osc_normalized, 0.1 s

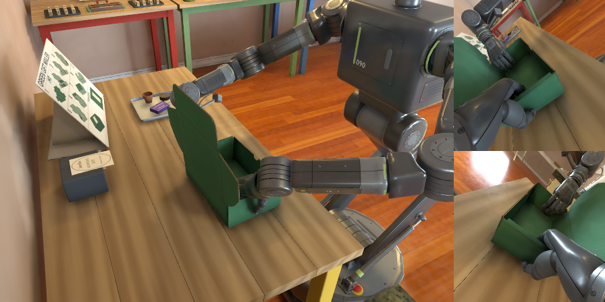R 536 -133 795, 0 1 -100, -7 100 1, 9, tips 15 33 124, 21 54 123, 4 58 123, -13 59 121, -28 60 109. L 511 109 811, -3 -1 -100, -3 100 0, 10, tips 15 -39 121, 21 -64 124, 4 -64 124, -12 -65 121, -28 -64 109. Base. Camera 855 657 1463, -35 -73 -59, -90 44 -1

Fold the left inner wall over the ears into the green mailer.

[0.000, 0.000, 0.000, 0.000, 0.000, 0.000, 0.86, 0.000, 0.000, 0.000, 0.000, 0.000, 0.000, 0.000, 0.000, 0.000, 0.000, 0.000, 0.000, 0.000, 0.000, 0.000, 0.000, 0.000, 0.000, 0.000, 0.000, 0.000, 0.99, 0.002, -0.006, -0.003, 0.002, 0.007, -0.004, 0.005, 0.012, -0.004, 0.000, 0.000, 0.000, 0.000, 0.000, 0.000, 0.000, 0.000, 0.000]
